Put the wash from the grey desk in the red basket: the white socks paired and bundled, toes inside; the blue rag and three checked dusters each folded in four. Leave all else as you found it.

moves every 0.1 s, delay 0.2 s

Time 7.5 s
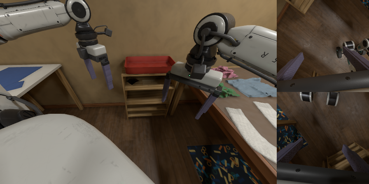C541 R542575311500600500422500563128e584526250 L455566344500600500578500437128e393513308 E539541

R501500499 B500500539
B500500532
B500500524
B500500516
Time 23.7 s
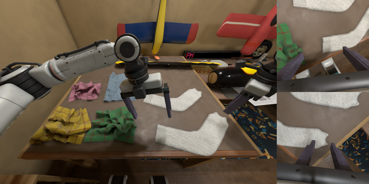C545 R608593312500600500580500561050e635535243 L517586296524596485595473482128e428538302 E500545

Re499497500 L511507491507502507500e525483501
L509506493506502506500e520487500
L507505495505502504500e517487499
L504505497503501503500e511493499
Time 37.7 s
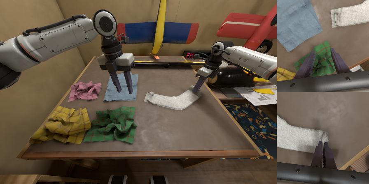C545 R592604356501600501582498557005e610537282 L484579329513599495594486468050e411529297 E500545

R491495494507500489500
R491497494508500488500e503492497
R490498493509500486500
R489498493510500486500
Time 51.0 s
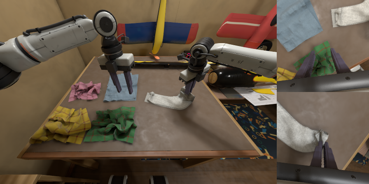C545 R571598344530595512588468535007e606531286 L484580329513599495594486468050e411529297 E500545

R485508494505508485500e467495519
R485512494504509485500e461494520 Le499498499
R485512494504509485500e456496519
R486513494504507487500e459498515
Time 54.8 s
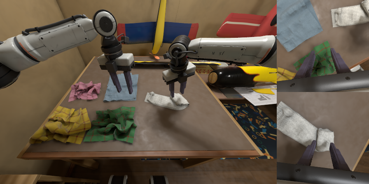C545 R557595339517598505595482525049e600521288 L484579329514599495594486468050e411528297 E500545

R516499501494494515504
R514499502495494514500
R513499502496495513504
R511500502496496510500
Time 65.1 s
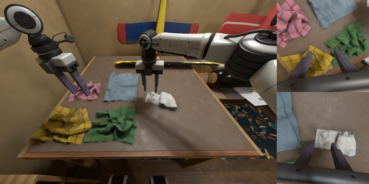C545 R521595347510600498596490473052e575522299 L434577324514599496595486471070e378532272 E500545

R536499487502494513500
R534502487501494512500
R533507488501494511500
R533511488501494511503
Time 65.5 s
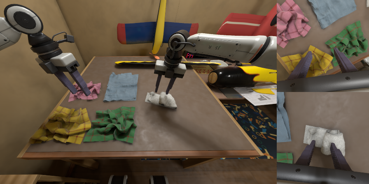C545 R536594341490599503598511481049e602525288 L434577324514599496595486471070e378532272 E500545

R526514490500495509500
R518515494500496506500
R509515497500498503500
R503515499
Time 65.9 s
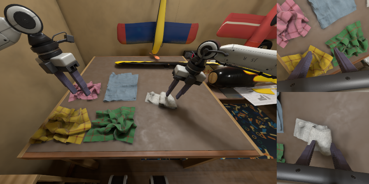C545 R550600337473596503596527490052e616532277 L434577324514599496595486471070e378532272 E500545

R500516500
R500516500e499502501
R500514500 Le500498500
R500511500500500500487
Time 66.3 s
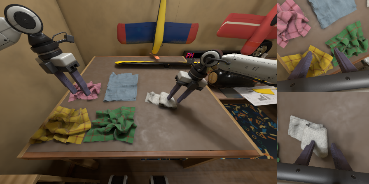C545 R551607336473596503596528490052e616534277 L434577324514599496595486471070e378531272 E500545

R498507500
R496503500500500500474
R493503500
R492504500500500500466
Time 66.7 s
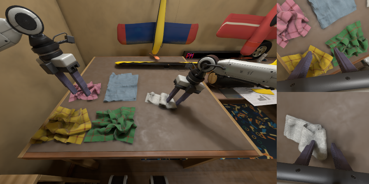C545 R550610336473596503596527490053e616534277 L434578324514599496595486471070e378532272 E500545

R496503500
R497504500499500500493
R496504500499500500493
hold
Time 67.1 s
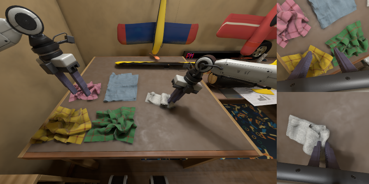C545 R548610337472596504596528491008e615535279 L434577324514599496595486471070e378532272 E500545

hold
R499504499
hold
hold
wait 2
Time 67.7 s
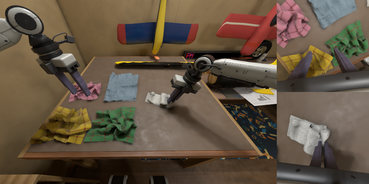C545 R547610337472596503596528491008e614535279 L434577324514599496595486471070e378532272 E500545

Re499505501
Re500510500 Le501499501
Re500513500 Le500498500
R500504499500500499500e499510501
R499500500499500495500e494503506
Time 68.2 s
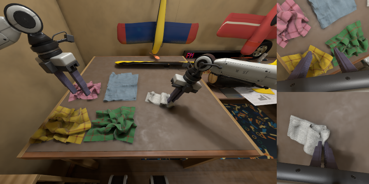C545 R547610337472596503596528491008e615537279 L434577324514599496595486471070e378531272 E500545

R498496500498501491500
R497492501498501487500
R496488502499501485500 L500500500
R495486502498502484500
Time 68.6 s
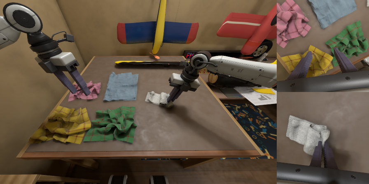C545 R546607337484599502598516489007e610535283 L434576324514599496595486471070e378531272 E500545

R496485502498502483500
R495486503498502483500e463480520
R494489504498503483500
R492491504498503483500
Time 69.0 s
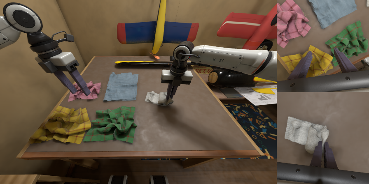C545 R543601338512599498598488486007e596528292 L434577324513599496595486471070e378531272 E500545

R490494504498504483500
R487494506498505484500
R484494507497505485500
R482496507498505488500
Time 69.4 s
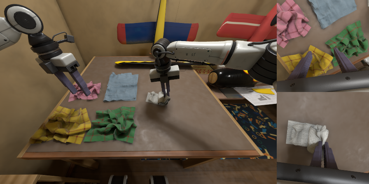C545 R538598341536593492591463481007e575525299 L434577324513599496595486471070e378531272 E500545

R481499507499504491500
R481501507499504494500
R480503508499504496500
R480505508500503498500
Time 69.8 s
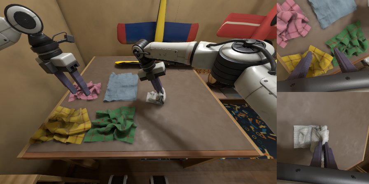C545 R531597343546588487585452477007e554528301 L434577324513599496595486471070e378531272 E500545

R480508507501503499500
R483511507501503500500
R485513506501503501500
R492509504501502501500
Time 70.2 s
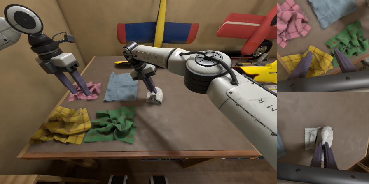C545 R522601346547587484582450473007e537534298 L434577324513599496595486471070e378531272 E500545

hold
hold
hold
hold
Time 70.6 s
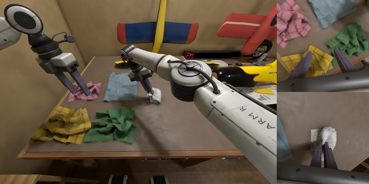C545 R520603347546587484582451471007e532537296 L434577324514599496595486471070e378531272 E500545

hold
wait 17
R497501501501500502500
R495502501502500505500
R495502502502501506500
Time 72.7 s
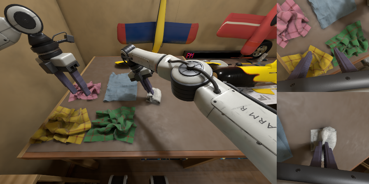C545 R520603347545588485583452471007e533537297 L434577324514599496595486471070e378531272 E500545

R495502502501500505505
R496501500500500503500
R498500500500500501509
hold
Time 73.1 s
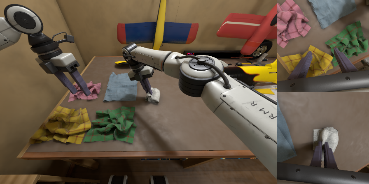C545 R518604348539591486586459470013e538535298 L434577324514599496595486471070e378531272 E500545

R499500501501500500509
hold
R500499500500500500505
R498496500500500502500
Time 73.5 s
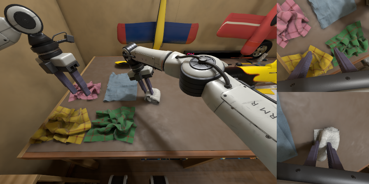C545 R517604348539591487586459469030e538535298 L434577324514599496595486471070e378531272 E500545

R496490501502499505504e517494505
R494480501503499510500
R493473501504498514503
R497473499504497513500
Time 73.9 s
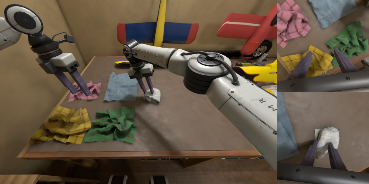C545 R515597349528595491590470469037e545532300 L434577324514599496595486471070e378531272 E500545

R504477497503497511503
R516480495502497510500
R528482491502497509500
R538483487501496508500
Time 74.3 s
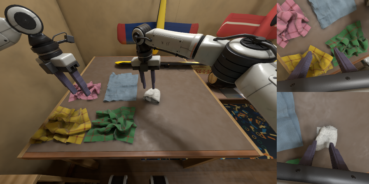C545 R520587347512599497595487473040e565525300 L434577324514599496595486471070e378531272 E500545

R545484485501496508505
R548488484501495506500
R549491483500495504500
R547495483499495502500
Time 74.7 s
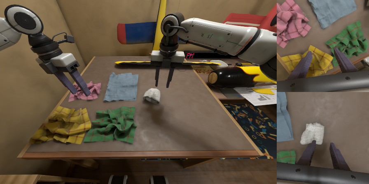C545 R537581341502600501598498478045e592523293 L434577324514599496595486471070e378531272 E500545

R545498484499494501500
R546500483499493500500
R548500482499493499500
R548500482499493499500
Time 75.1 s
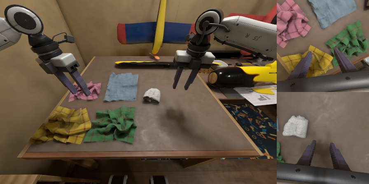C545 R558580334500600501599500487045e610525281 L434577324514599496595486471070e378531272 E500545

R545500483499493500500
R539500485499494500500
R530500488499495499500
R516500494
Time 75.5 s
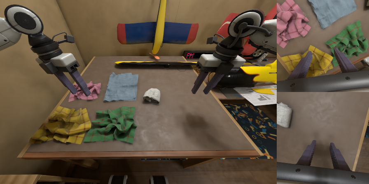C545 R577580326499600500600501498045e623528268 L434577324514599496595486471070e378531272 E500545

R505500498
R501500500500500500500
hold
L502500500500500500497
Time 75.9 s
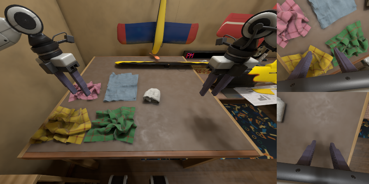C545 R582580324500600500600500500045e625528265 L434577324514599496595486471070e378531272 E500545

L512502503
L524503507499500499500
L534504510499500498500
L541505512499500497493e521499522
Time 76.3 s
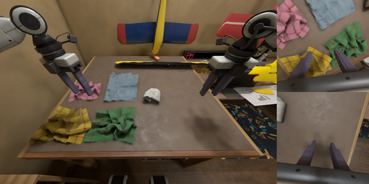C545 R581580324500600500600500500045e625528265 L441578326514599495595485471067e381531276 E500545

L546506513500499497500e526497524
Re500498499 L550507513500499497497
L551507514499500497500
L550507515499500497497
